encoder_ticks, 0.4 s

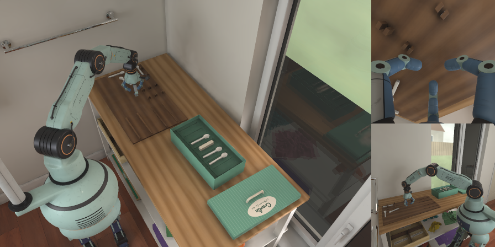R joints 50 58 63 7 54 -161, 396 -500 42, 0 -1 -100, -30 95 0, 44, tips 0 -30 133, 26 15 132, -26 15 133. Torso joints 281. Base. Camera -956 -32 1274, 58 -35 -73, -52 -85 0
2615,2706,2765,2123,2666,219,44,0,-30,133,26,15,132,-26,15,133,281,0,0,2048

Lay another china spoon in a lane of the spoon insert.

2612,2713,2755,2121,2670,227,44,0,-30,133,26,15,132,-26,15,132,281,11,0,2048
